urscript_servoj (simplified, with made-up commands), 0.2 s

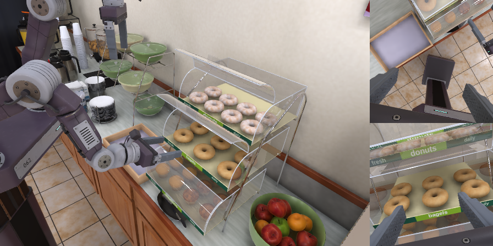R joints -8 51 111 137 58 13, 586 35 1299, 67 67 -32, 71 -71 0, 90. L joints 0 15 52 0 112 0, 390 188 1588, 0 0 -100, 0 -100 0, 110. Torso joints 991. Camera 683 -649 1866, -5 83 -56, 100 9 3
right: servoj([-0.1341, 0.8875, 1.9412, 2.3941, 1.0068, 0.2218])
right: rq_move(47)
left: servoj([0.0005, 0.2676, 0.9143, -0.0006, 1.9605, -0.0007])
left: rq_move(0)
set_torso([0.991])

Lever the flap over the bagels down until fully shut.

right: servoj([-0.1626, 0.7484, 1.9098, 2.3338, 0.8687, 0.3659])
